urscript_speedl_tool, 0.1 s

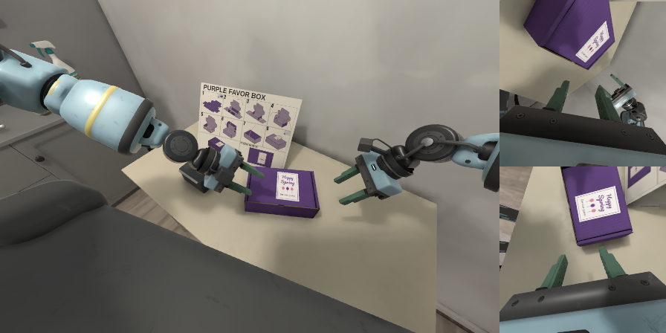R 262 405 253, -46 89 6, 12 -1 99, 60. L 10 383 262, 80 60 -5, 56 -71 42, 50. Base. Head 20 50. Camera 572, 0 77 64, 100 0 0

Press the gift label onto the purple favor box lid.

speedl(in_tool([-0.005, 0.001, -0.005, 0.00, 0.00, 0.00]), a=5) # right
rq_move(116) # right
speedl(in_tool([0.000, 0.000, 0.000, 0.00, 0.00, 0.00]), a=5) # left
rq_move(140) # left
set_base([0.000, 0.000, 0.00])
set_head([0.00, 0.00])
